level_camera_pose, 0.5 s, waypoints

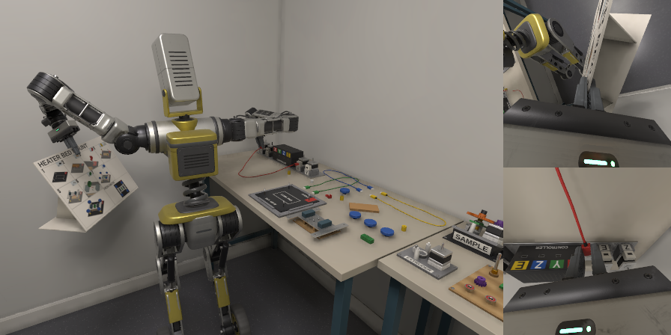R 55 470 1766, 27 93 26, -71 1 70, 15. L -724 352 1223, 46 86 -23, -86 49 10, 3. Base. Camera 573, 0 32 95, 100 0 0
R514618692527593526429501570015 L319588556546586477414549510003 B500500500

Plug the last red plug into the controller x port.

R521626690537591521450501587000 L319588556547585477414550510000
